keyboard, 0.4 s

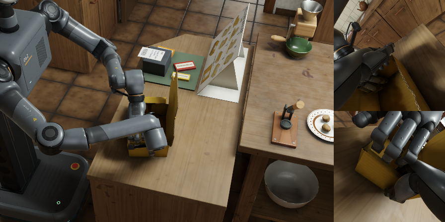R -1 1356 1083, 3 100 -3, 0 3 100, 11, tips 17 40 122, 25 67 128, 6 68 128, -14 66 124. L -68 1306 1143, 13 99 0, -1 0 100, 0, tips 67 -95 79, 27 -81 105, 6 -85 110, -16 -79 106. Base. Camera 2179, 3 72 70, 100 -4 0

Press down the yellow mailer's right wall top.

R> x11 L> f3 w1 middle 0 0 1
